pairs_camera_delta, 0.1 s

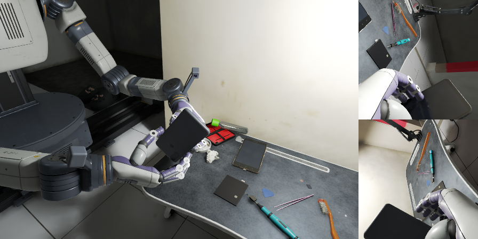R -16 58 466, 62 -57 54, 72 69 -10, 68, tips 15 5 125, 21 89 126, 4 88 125, -12 89 122, -27 89 109. L 11 31 507, -33 33 -88, -76 -64 4, 49, tips 17 -15 125, 21 -71 124, 3 -87 126, -13 -86 122, -27 -78 109. Camera 692, 0 -85 -53

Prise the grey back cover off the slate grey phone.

R: position x=+8 y=-6 z=+11 rotation rx=+0.0 ry=+0.2 rz=+0.7 thumb thumb_x=+0 thumb_y=+0 thumb_z=+0 index index_x=+0 index_y=+0 index_z=+0 middle middle_x=+0 middle_y=-1 middle_z=+0 ring ring_x=+0 ring_y=-1 ring_z=+0 little little_x=+0 little_y=+2 little_z=+0 | L: position x=+0 y=+0 z=+0 grip=-15 thumb thumb_x=+0 thumb_y=-14 thumb_z=-2 index index_x=+0 index_y=+0 index_z=+0 middle middle_x=+1 middle_y=+10 middle_z=-1 ring ring_x=+0 ring_y=+3 ring_z=+0
